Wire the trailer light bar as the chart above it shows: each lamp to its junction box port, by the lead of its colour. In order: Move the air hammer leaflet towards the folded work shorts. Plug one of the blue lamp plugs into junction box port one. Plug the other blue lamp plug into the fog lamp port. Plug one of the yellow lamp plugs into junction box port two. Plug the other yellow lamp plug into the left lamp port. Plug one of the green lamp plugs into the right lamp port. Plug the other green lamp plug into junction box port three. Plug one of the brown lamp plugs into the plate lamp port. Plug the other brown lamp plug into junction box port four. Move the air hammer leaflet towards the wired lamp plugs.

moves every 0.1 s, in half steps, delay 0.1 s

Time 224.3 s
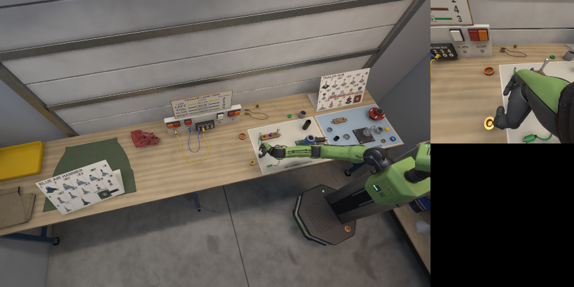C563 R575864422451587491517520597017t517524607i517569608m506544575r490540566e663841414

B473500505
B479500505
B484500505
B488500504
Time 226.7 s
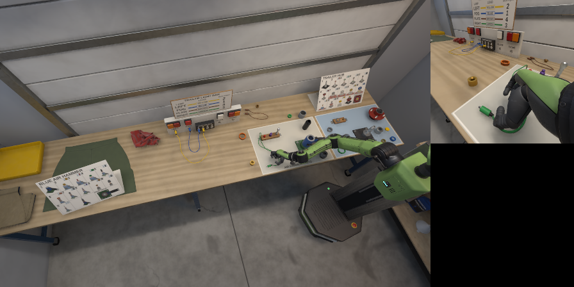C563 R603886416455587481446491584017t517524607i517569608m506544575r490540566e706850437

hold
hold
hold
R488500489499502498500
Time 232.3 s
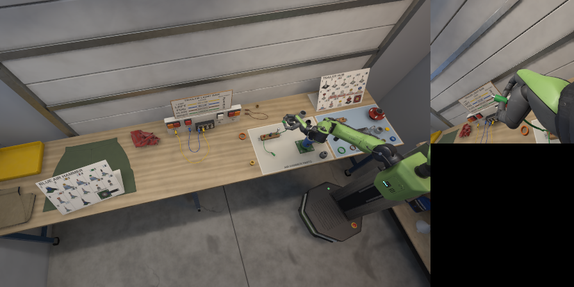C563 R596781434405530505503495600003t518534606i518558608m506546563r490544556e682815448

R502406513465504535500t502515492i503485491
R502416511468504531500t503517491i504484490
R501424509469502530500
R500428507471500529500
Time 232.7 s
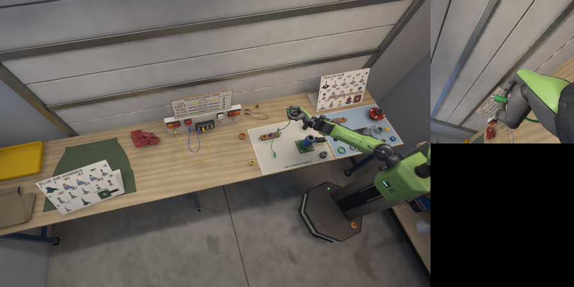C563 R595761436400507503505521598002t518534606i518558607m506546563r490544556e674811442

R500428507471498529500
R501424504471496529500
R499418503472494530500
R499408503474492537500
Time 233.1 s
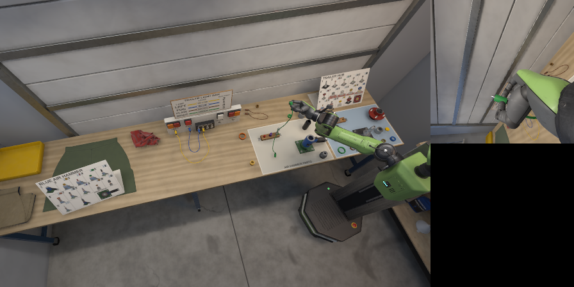C563 R595744437401487502496541591002t518534606i518558607m506546563r490544556e668807436

R501400504477490542500
R501394504479488545500
R501390504480486549500
R498390501480484549500
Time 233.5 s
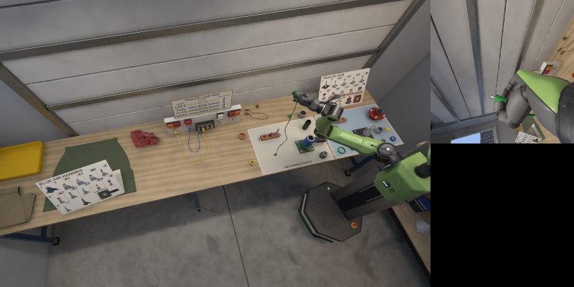C563 R595722438409458498475552582002t518534606i518558607m506546563r490544556e662800430

R493400490479480545500
R472438458481476529500
R451480427486474514500
R440508406489474502500
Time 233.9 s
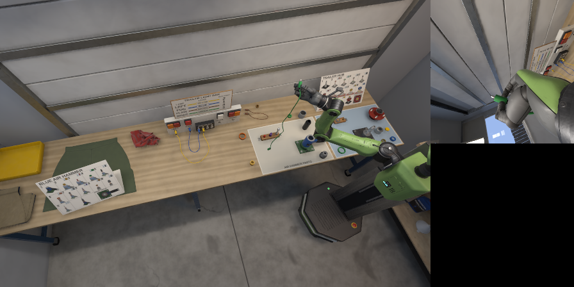C563 R592704433424435494450553568002t518534606i518558607m506546563r490544556e657793422

R439520401492476498500t502512494i503487492
R447522398492476496500t501507497i502491495m500500499r500500499
R453522399494478494500t501506498i502493496
R459520395496478493500
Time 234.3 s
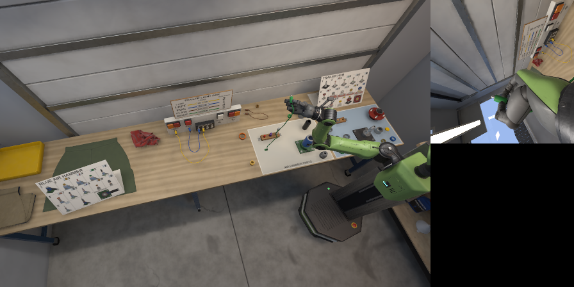C563 R580708412425436485440558555003t518534606i518558607m506546562r490544555e652794408

R462522391496478493500i501492495r500500501
R467520388494478494500
R472518385495478496500
R478516383497478495500
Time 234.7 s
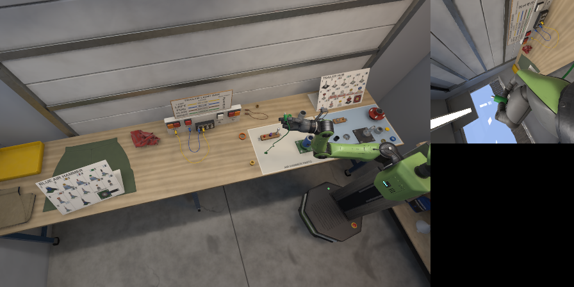C563 R572712390425438475434563542003t518533606i518558607m506546562r490544556e650795394

R483516384497478495500
R488514383497478495500
R492516383497478495500
R498514384497478495500
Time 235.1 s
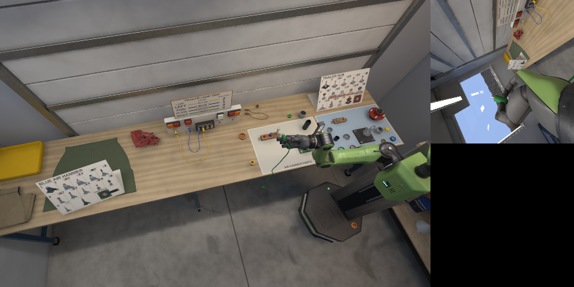C563 R569716365428440465431566529003t518533607i518558607m506546562r490544556e650795379

R503514385497478495500
R508512385497478495500
R512512384498478494500
R516510384498478494500
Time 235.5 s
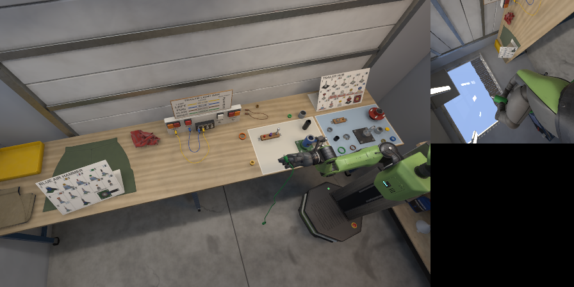C563 R569719341432441456430569517003t518533607i518558607m506546562r490544556e652795366

R521510387499480496500
R526508394498480497500
R527508403498482497500
R526506416498484497500
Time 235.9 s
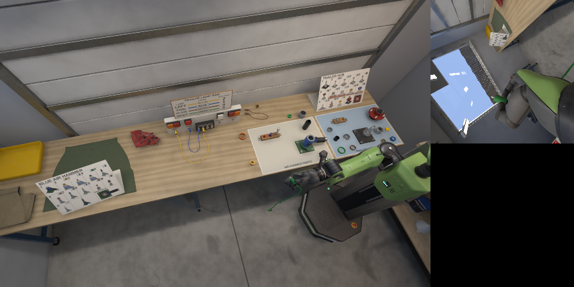C563 R574721318437443447430571506003t518533607i518558607m506546562r490544556e655794354

R521506431501488497500
R513504458502492499500
R506502484
hold
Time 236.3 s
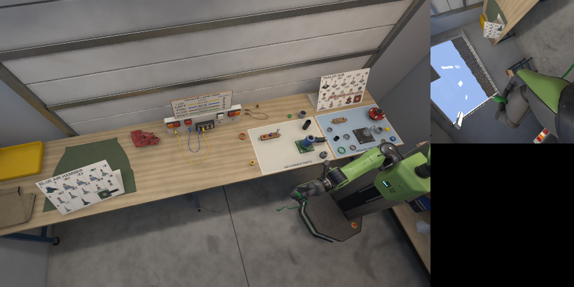C563 R577722306441444443431572500003t518533607i518558607m506546562r490544556e659793347

hold
R501500497
hold
R502498499
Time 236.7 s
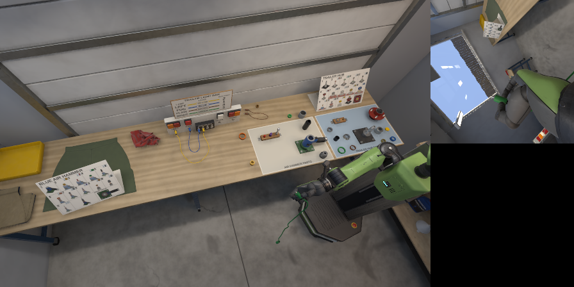C563 R577722306441444442431572500003t518533607i518558607m506546562r490544556e659793347

hold
hold
hold
R500500500t500508496i501493496m500500501
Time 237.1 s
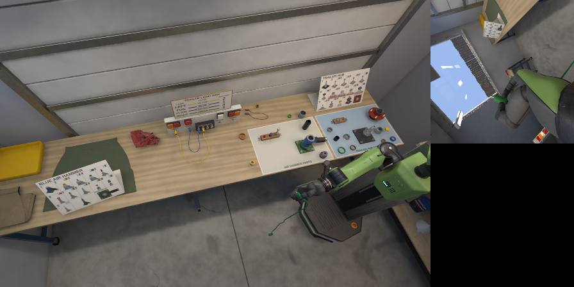C563 R578722306441444442431572500004t518533607i518558607m506546562r490544556e659793347

hold
hold
hold
hold
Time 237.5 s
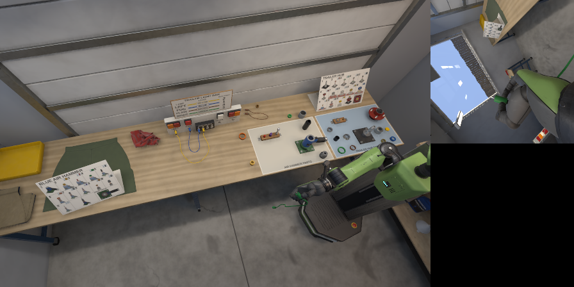C563 R578722306441444442431572500003t517534606i518558607m506546563r490544556e659793347

B503500498
B509500494
B517500489
B525500484
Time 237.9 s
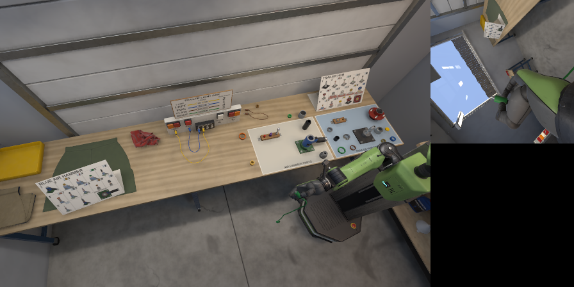C563 R576722307440444443431572501003t517534606i518558607m506546563r490544556e657793347

B533499480
B540499475
B548499472
B554499469
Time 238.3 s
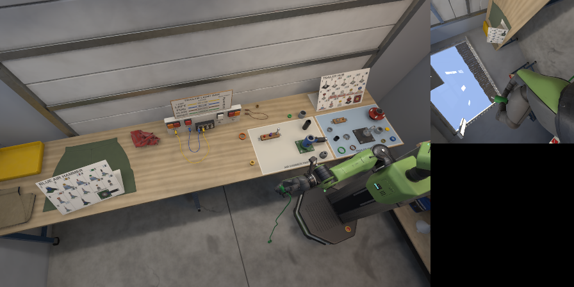C563 R562722313437444446431572505003t517534606i518558607m506546563r490544556e645793348

B559498464
R496502501 B563498460
B567497459
B571497458
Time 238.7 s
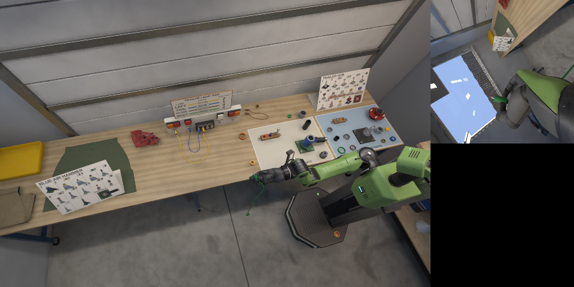C563 R532722327431444454432572513003t517534606i518558607m506546563r490544556e622793352

B573497458
B574497457
B573497456
B572497457
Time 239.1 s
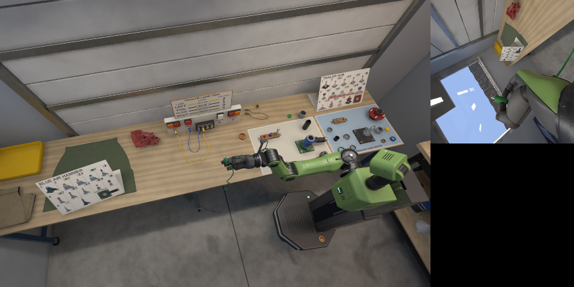C563 R501722347426444463435572522003t517534606i518558607m506546563r490544556e595793360

Rt502507497i501493497 B570497458
B568497459
B565497462
B560498466
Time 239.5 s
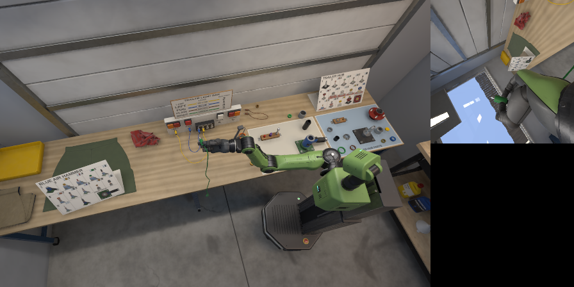C563 R475722370422444473438572530003t517534606i518558607m506546563r490544556e569793372

B554498469
B548498472
B542499475
B534499481
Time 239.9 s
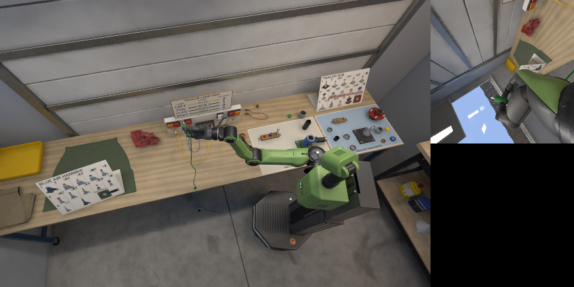C563 R458723388420444479440572535003t517534606i518558607m506546563r490544556e550793383

R504498497 B527499484
R504496495 B519499489
B510499495
hold
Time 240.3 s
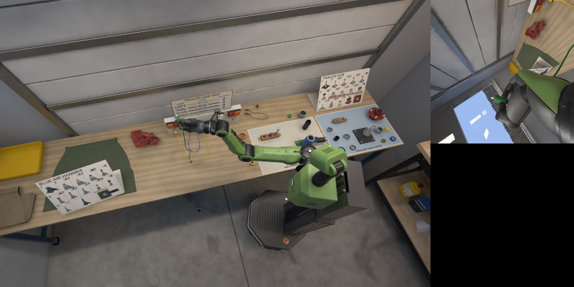C563 R449723398419444483442572537003t517534606i518558608m506546563r490544556e540793389

hold
R504498500
hold
hold
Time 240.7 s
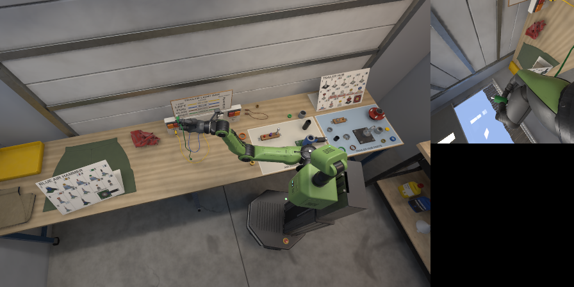C563 R449722398419444483442572537003t517534606i518558608m506546563r490544556e539793389

hold
hold
hold
hold
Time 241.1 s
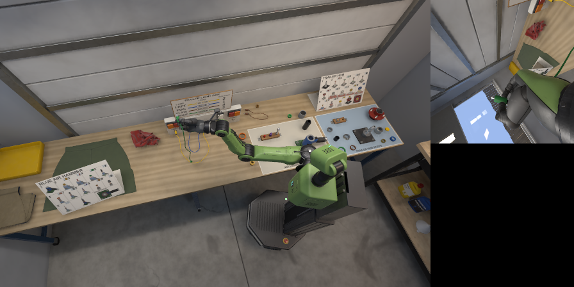C563 R449722399419444483442572538003t517534606i518558608m506546563r490544556e539793389

hold
B500500500
hold
hold
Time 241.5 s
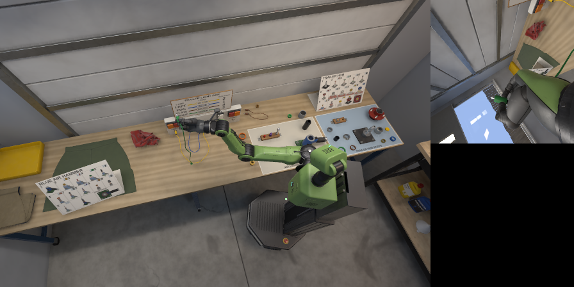C563 R449722399419444483442572538003t518534606i518558608m506546563r490544556e540793389

hold
hold
hold
hold
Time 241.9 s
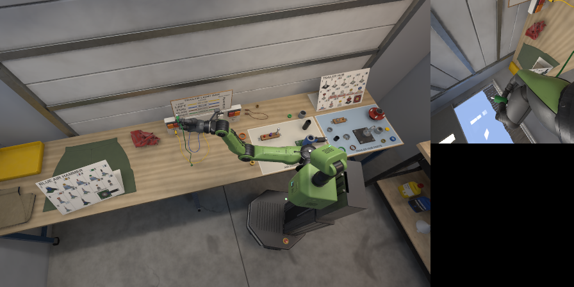C563 R449722399419444483442572538003t518534606i518558608m506546563r490544556e540793389

hold
hold
hold
hold
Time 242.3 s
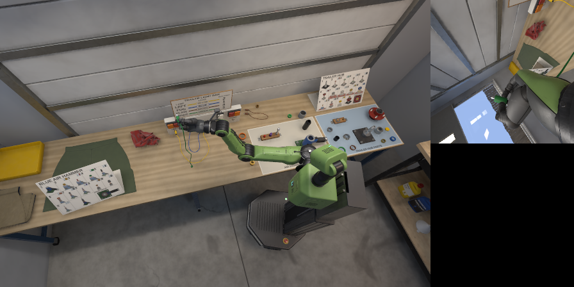C563 R449722399419444483442572538003t518534606i518558608m506546563r490544556e540793389

hold
hold
hold
hold
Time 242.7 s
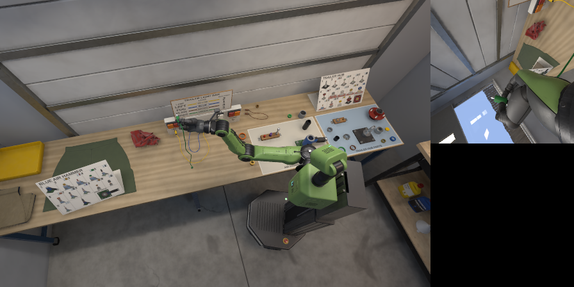C563 R449722399419444483442572538003t518534606i518558608m506546563r490544556e539793389

hold
hold
hold
hold
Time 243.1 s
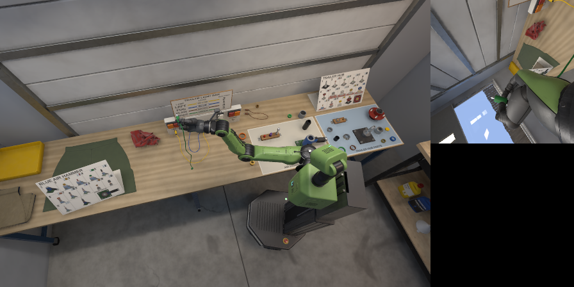C563 R449722399419444483442572538003t518534606i518558608m506546563r490544556e539793389

hold
hold
hold
hold
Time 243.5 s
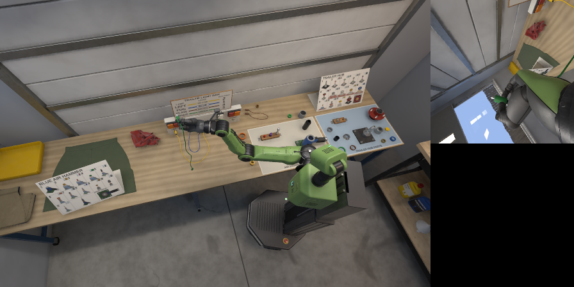C563 R449722399419444483442572538003t518534606i518558608m506546563r490544556e539793389

R500504500
R505522502499500493500
R511544505498500486500
R516558509498502484500
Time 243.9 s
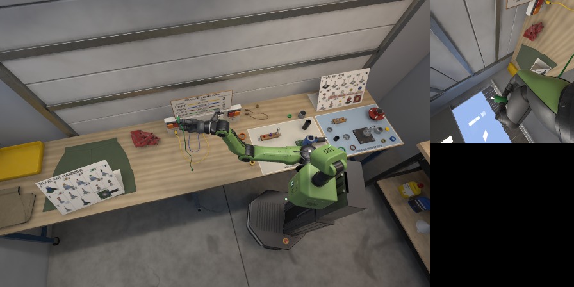C563 R449724399418445484443574537003t518534606i518558608m506546563r490544556e540794389

R519562511498502484500t503508496i502492495
R527556512499502488500t502507497
R535546515500504491500t502509496i502491495
R544532519500504491500t502511495i502489494
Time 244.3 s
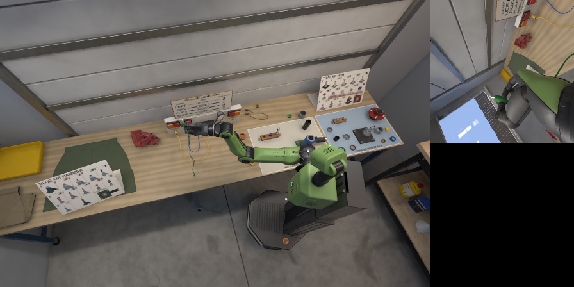C563 R454738401412455486453580537003t519534606i519558607m506546563r490544556e541803390

R549520524501506492500t502513494i502488493
R553512523501506494500t502515493i502486492
R555510524501506494500t502516492i500484490
R555506524502508495500t503517491i500484489
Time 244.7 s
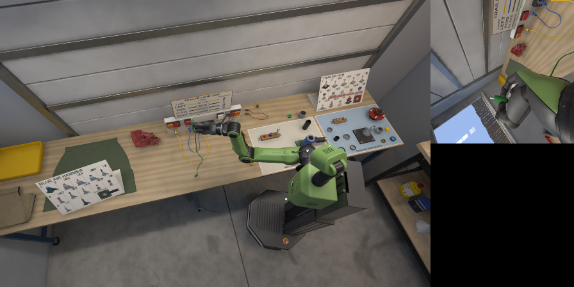C563 R465743406409459489459582539003t518534606i520558607m506546563r490544556e543809394

R554508526503508497500i503484490
R554508526504508500500
R553512523504508502500
R551518523504508502500
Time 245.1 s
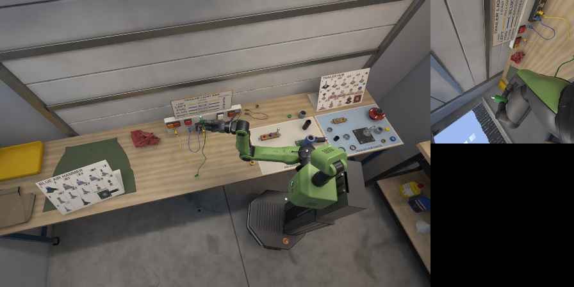C563 R475744411408461493462582543002t518534606i518558607m506546563r490544556e544813398

R546522520504508502500
R529516513504504502500
Rt503515492i503486491
Rt502510495i502490494m500500499r500500499
